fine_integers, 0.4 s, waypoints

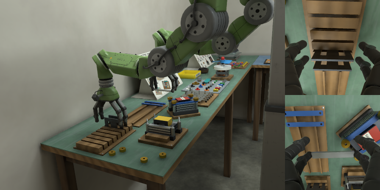R 434 -217 129, 0 0 -100, -100 -1 0, 91, tips 18 -54 146, 18 53 146, -18 55 147, -18 -54 146. L 526 121 72, -1 0 -100, 100 0 -1, 105, tips 18 61 146, 18 -60 147, -18 -61 147, -18 61 146. Base. Camera -119 898 464, 50 -82 -28, -86 -50 -7
43370,-21736,12871,-22334,22076,-38,9103,1842,-5383,14634,1842,5320,14644,-1842,5456,14673,-1842,-5388,14647,52558,12051,7227,-22147,-22231,100,10549,1842,6115,14631,1842,-6034,14652,-1842,-6110,14664,-1842,6091,14638,0,0,0

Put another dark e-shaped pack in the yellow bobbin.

43341,-21737,12896,-22335,22074,-40,9147,1842,-5363,14632,1842,5354,14642,-1842,4756,14672,-1842,-4828,14680,52611,12036,6793,-22159,-22256,69,9136,1842,5527,14631,1842,-5157,14647,-1842,-5268,14663,-1842,5249,14637,16,-1,1
